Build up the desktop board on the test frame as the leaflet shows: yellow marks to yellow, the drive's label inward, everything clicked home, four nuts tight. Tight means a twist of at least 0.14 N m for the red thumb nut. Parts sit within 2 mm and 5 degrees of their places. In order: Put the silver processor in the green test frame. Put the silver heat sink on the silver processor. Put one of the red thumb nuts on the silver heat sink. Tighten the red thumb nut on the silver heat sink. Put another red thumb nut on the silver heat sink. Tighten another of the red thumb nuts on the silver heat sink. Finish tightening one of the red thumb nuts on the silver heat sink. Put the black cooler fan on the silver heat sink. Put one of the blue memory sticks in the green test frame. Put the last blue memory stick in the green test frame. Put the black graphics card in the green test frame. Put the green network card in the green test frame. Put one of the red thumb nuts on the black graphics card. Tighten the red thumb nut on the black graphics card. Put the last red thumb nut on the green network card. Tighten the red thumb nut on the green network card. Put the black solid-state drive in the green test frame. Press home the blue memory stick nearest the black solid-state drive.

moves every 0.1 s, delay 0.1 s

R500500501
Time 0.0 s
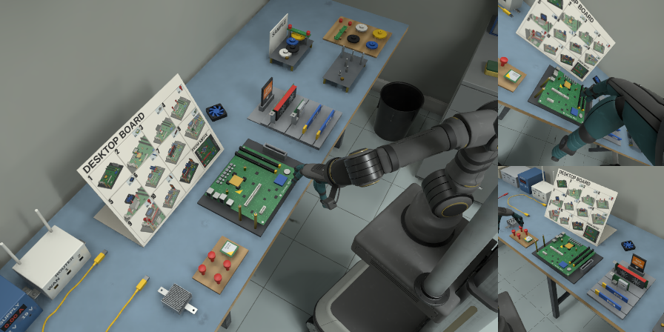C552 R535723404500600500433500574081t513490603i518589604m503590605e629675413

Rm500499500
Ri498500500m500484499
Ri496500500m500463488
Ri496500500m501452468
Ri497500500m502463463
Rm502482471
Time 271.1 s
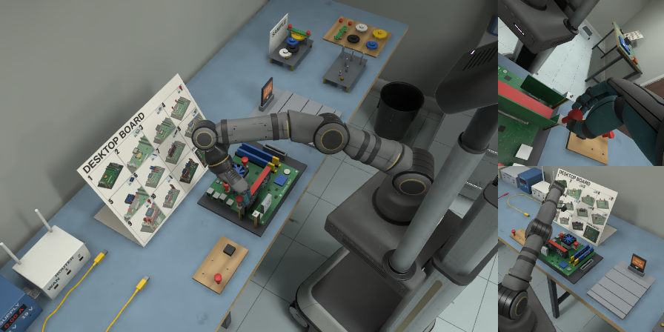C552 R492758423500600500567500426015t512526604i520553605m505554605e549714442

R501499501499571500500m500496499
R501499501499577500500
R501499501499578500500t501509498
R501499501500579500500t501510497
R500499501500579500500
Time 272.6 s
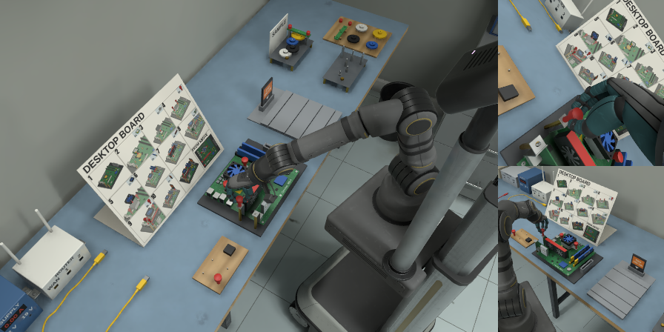C552 R493758422502600498406503533014t512527604i521554605m505554605e589678427

R498498503503574501500
R499498503503578501500
R500499503503579501500t501511497i499496499m500497499
R501499502503579500500
R501499501502564499500
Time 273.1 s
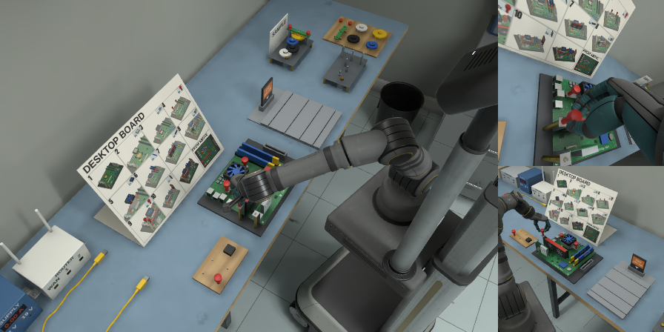C552 R492758422500600498476502597015t512524605i520551605m505552604e577686412

R501500501502541499500
hold
hold
hold
Rt504512496
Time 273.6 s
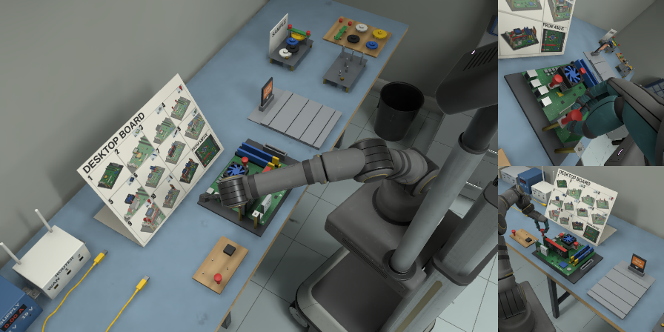C552 R492758422499600500522500598015t511525605i520552605m505553605e566697407

R501499502500500499500
Rt501506499i500499500m500499500
R501499502500498499500t499500500i500499500m500501500
R500500502500484499500t499499500i500501500
R500500502500461499500t499499500i500502500m500502500
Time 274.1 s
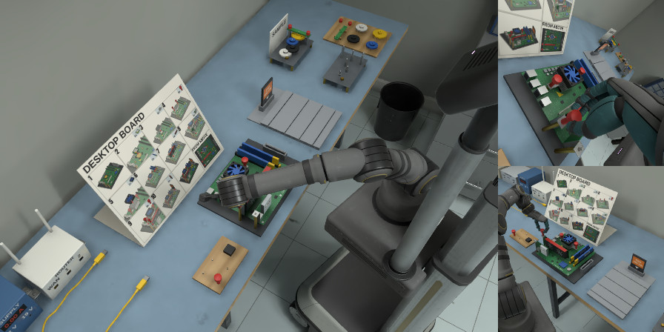C552 R492758423499600500521500598017t511523605i520552606m505553605e566697408

R501500501500441499500t500499500i500503500m500503500
R501499501501429500500t500497500i500504500m500504500
R502500500501423500500t500497500i500504500
R502500499501421500500t499498499m500501500
R502500499500424500500
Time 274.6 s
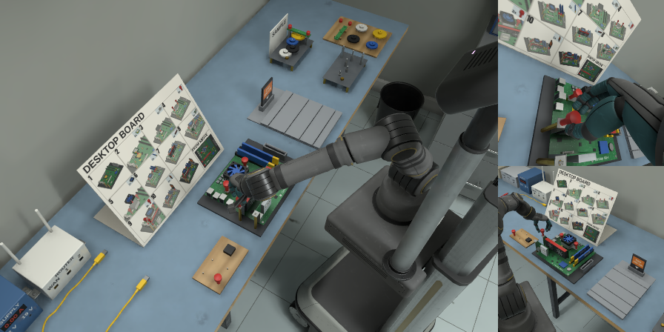C552 R492758423500600500446501584025t511519605i520557605m505557605e579684414

R502500499500430500500t501500500i500501500m500501500
R501499500500436501500t501501500
R500498501500442501500t502502500e508495533
R499497503500446502500
R498497504500449502500
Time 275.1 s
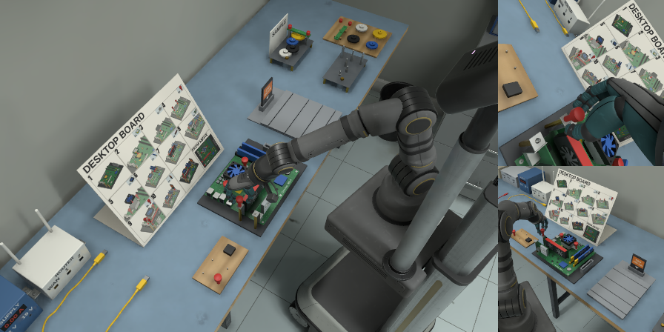C552 R493759422502600500401502511026t512520604i520558606m505558605e589678427

R499497503500446502500
R498497501499442502500
R498496500498436502500
R498496499497430501500e464522539
R498497500497425501500e455530539
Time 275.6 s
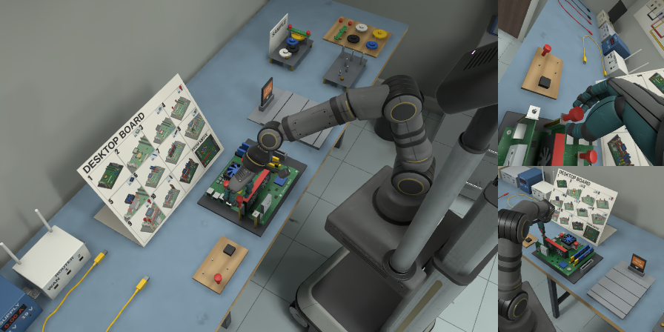C552 R493759423501600502419503441025t512520604i520558606m505558605e585679438

R499497501497422501500
R499498503497421500500
R500499503498421500500
R500500503499421500500
R501501503499421499500
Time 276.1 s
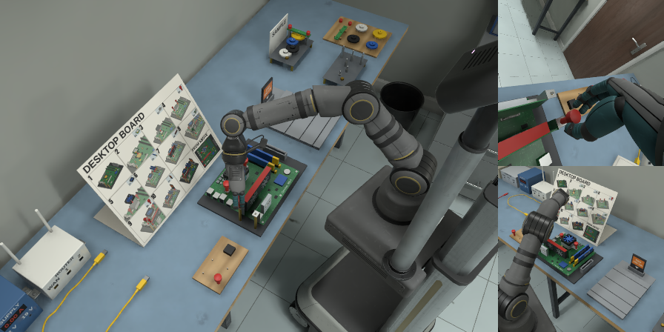C552 R492758422499600501508501400025t513520604i520558606m505558605e566693450

R502501503500430499500t500504500i500495500m500496501
R502501503500453498500t500505500i500494500
R502500502500475499500i500494500m500496500
R502500502t500504500i500499500m500494500
Rt500504500m500494499
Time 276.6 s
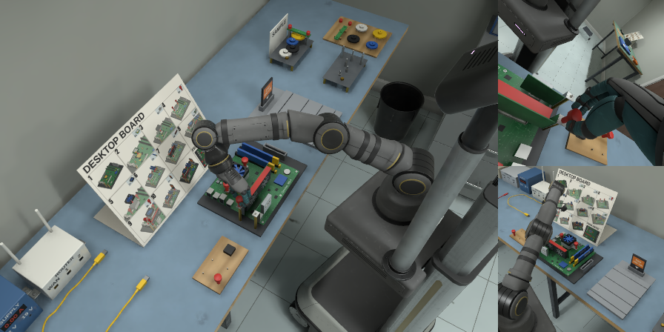C552 R492758422499600500572500430017t513524604i520554606m505555606e549714443

Rt500502499i499496499m500498499
R501500501500509500500t501506498i499494498m500497498
R500500501500531500500t501510497i499493498m500496497
R501499501500553500500t501509497
R501499501500568500500t501510497m500495498
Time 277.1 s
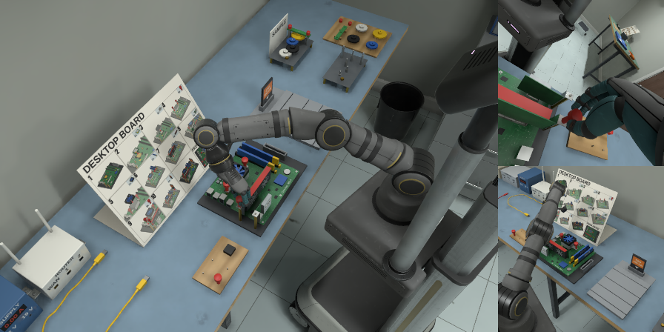C552 R492758422499600500562500421015t512526604i520553605m505553605e551712444

R501499501499575500500
R501499501499578500500e558442500
R501499501499579500500
R501499502499579500500
R501499502500578500500
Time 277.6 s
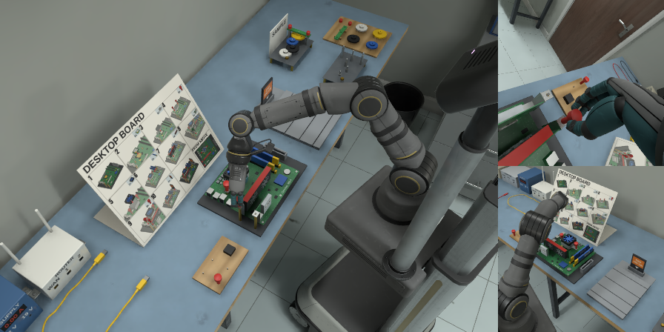C552 R492758422500600501468501405014t512525604i520552605m505552605e570690449

R501499503500574500500
R501500503500570501500
R501499503500563501500
R500499502500557502500e519492466
R500499501500553502500
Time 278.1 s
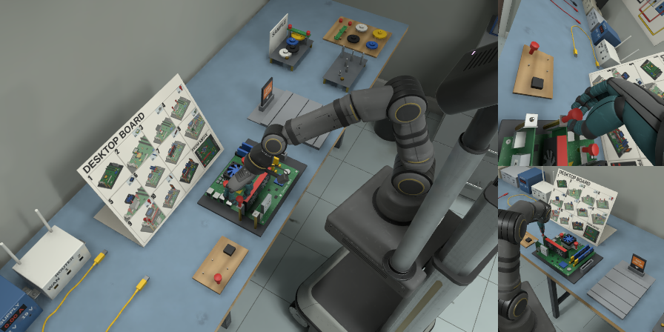C552 R492758422502600501404502471014t512527604i520553605m505553605e586679437

R500499501500553501500e505499466
R499499501500556501500
R499499502501560501500
R499498502503567501500
R499498503504572501500t503508498i499493498
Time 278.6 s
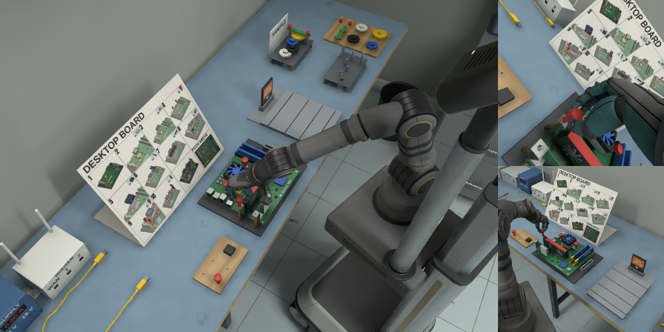C552 R492759422502600497410503543014t512527604i520553605m505553605e588678425

R499498503504576501500
R500498502503578501500
R500498502503579500500
R500499501502572499500t501511497i499496499m500498499
R501499501502551499500
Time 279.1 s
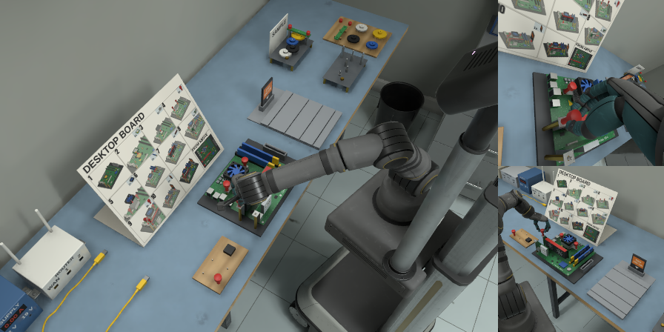C552 R492758423500600499488501599015t513524604i521551605m505551604e575688411

hold
R501499501t503512497i499497499
hold
hold
hold
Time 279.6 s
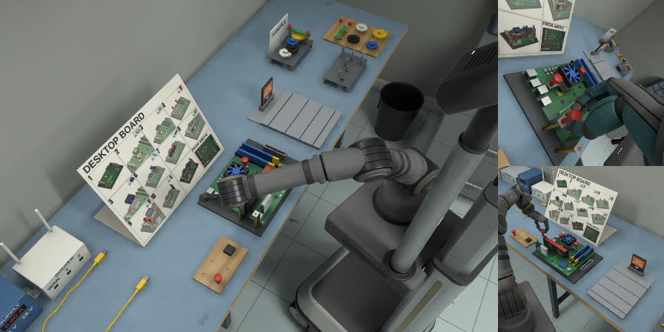C552 R492758422500600500522501598014t512525604i520551605m505552605e566697408

Rt502507498i499497499m500498499
R500499502500494499500t500502500i500499500m500499500
R500499502501475499500t500499500i500501500m500501500
R500499502500453500500t500499500i500502500m500502500
R501499501500435500500t500499500i500503500m500503500
R501500501500426500500t500498500i500503500m500503500
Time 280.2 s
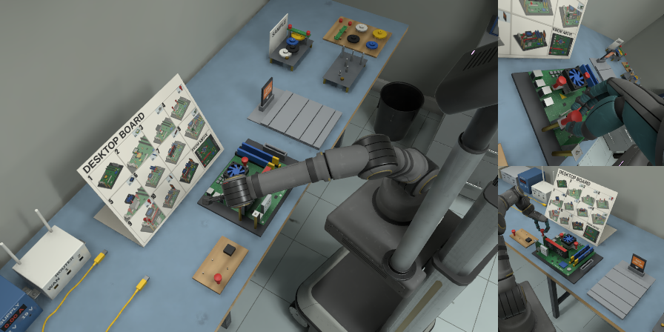C552 R492758423500600500503500600018t512522605i520552605m505553605e569693409

R502500500501422500500t499498499i500503500m500503500
R502500499501422500500
R502500499500427500500
R501499499500432501500t500501500i500502500m500501500
R501498501500438501500i500502500
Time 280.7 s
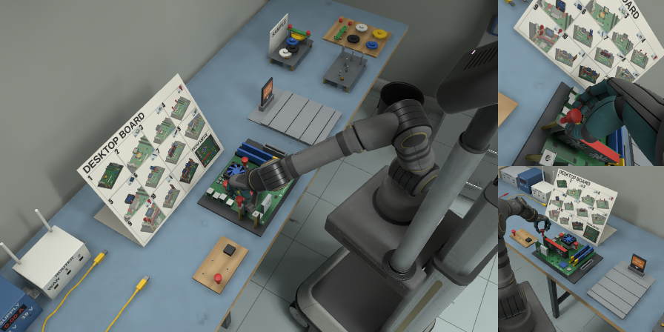C552 R492759423502600500418502558024t512519604i520556605m505557605e586680421

R500498502500443502500e506496532
R499497503500447502500
R498497503500447502500t501500500
R498497502499444502500m500501500
R498497501498439502500
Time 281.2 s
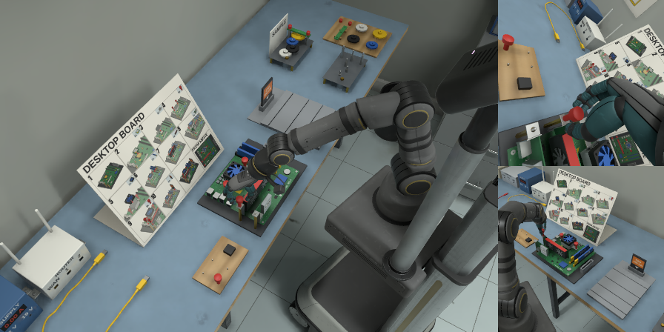C552 R493759423502600501401502485025t512521604i520558605m505557605e588678432

R498496500497432501500e468518538
R498496500497427501500
R498496500497423501500
R499497502497421501500
R500498502498421500500
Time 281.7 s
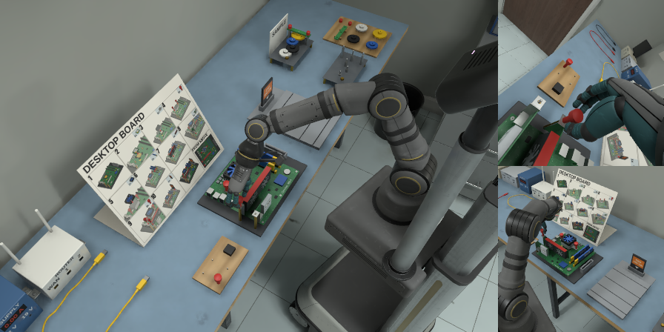C552 R492759422501600502448502415025t513520604i520558605m505558605e577684445

R500499503498421500500
R501500503499422499500
R501501503499423499500t500501500i500498500m500499500
R501501503500441499500t500504500i500495500m500496500
hold
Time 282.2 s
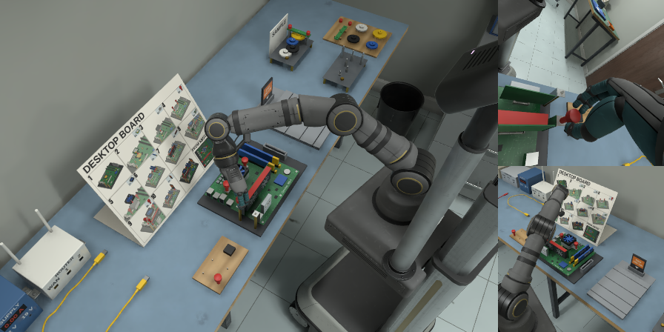C552 R492758422499600500548501412025t513520604i520558605m505558605e555705447

Rt500504500i500495500m500496500
R502500502t500503500i499500499m500496500
Rt500503500m500496500
R501500501500501499500t500499500i499498500m500501500
R501500501500519500500t500503499i500496500m500499499
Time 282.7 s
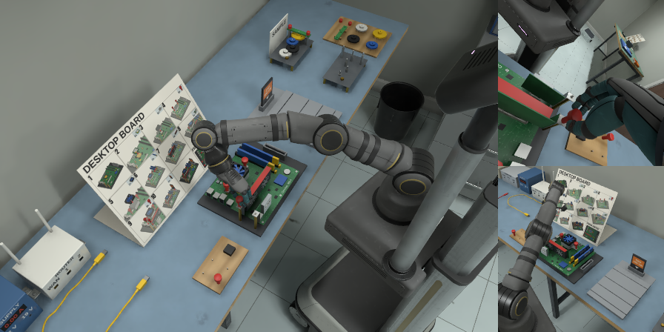C552 R492758422499600500573500431017t513525604i520555605m505554605e549714442

R501500501500542500500t500505499i500495500m500498499
R501499501500562500500t500506499m500497499
R501499501500573500500t501506499i499495499m500496499
R501499501499577500500t502507498e557440507
R501499501499579500500t502509497i499495498
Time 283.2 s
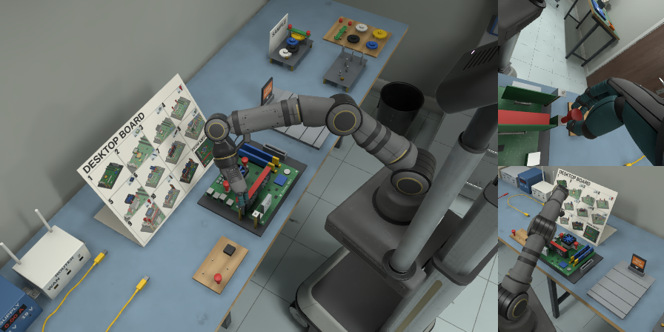C552 R492758422500600501530501404015t512525604i520553606m506553605e559701450

R501499502499579500500t502510497i499495498
R501499502499579500500
R501499503500576501500
R501500503500572501500
R501500502500566501500
